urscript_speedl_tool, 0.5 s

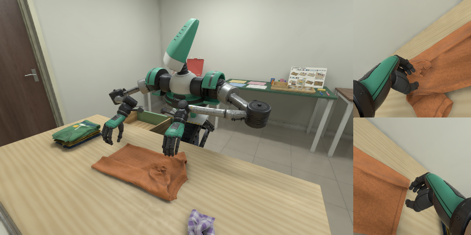R -317 425 719, -11 98 -16, -53 -19 -82, 30, tips 15 24 124, 21 69 125, 4 69 125, -12 70 121, -28 72 109. L -36 426 627, -9 97 -22, 37 24 90, 30, tips 15 -25 124, 21 -69 125, 4 -69 125, -13 -70 121, -27 -72 110. Base. Camera 1286, 0 38 92, 100 1 0

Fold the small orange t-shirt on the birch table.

speedl(in_tool([0.000, -0.001, -0.001, 0.00, 0.00, 0.00]), a=5) # right
rq_move(175) # right
set_thumb([0.000, 0.000, 0.000]) # right
set_index([0.000, 0.000, 0.000]) # right
set_middle([0.000, 0.000, 0.000]) # right
set_ring([0.000, 0.000, 0.000]) # right
set_little([0.000, 0.000, 0.000]) # right
speedl(in_tool([0.000, 0.001, -0.001, 0.00, 0.00, 0.00]), a=5) # left
rq_move(175) # left
set_thumb([0.000, 0.000, 0.000]) # left
set_index([0.000, 0.000, 0.000]) # left
set_middle([0.000, 0.000, 0.000]) # left
set_ring([0.000, 0.000, 0.000]) # left
set_little([0.000, 0.000, 0.000]) # left
set_base([-0.145, 0.000, 0.003])
